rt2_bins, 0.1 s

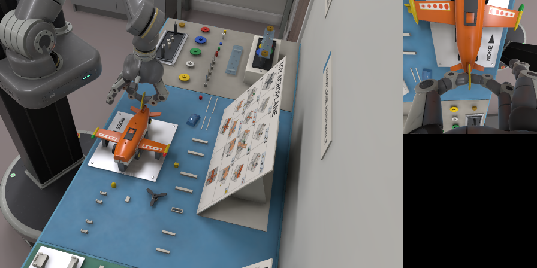R 369 149 105, -6 -3 -100, -89 -46 7, 0, tips 0 -13 157, 30 94 176, 0 9 159, -30 94 176. Base. Camera 1006 -385 887, -40 53 -75, 75 66 7

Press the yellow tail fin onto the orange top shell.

0 128 128 127 131 124 126 255 128 128 128 128 128 128 128 128 128 128 128 128 128 128 128
